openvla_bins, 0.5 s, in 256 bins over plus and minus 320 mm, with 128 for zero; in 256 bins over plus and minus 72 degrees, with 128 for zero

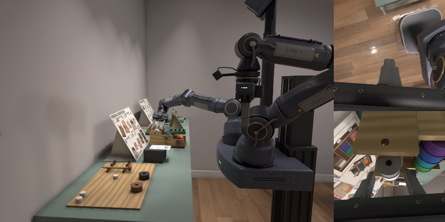R -68 121 1582, -22 78 -58, 98 15 -16, 56. L 236 36 669, 1 99 13, 43 -12 89, 0. Base. Camera 444, 0 -99 -13

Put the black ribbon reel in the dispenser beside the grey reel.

130 112 97 148 108 126 129 128 128 128 128 128 128 1 128 128 128
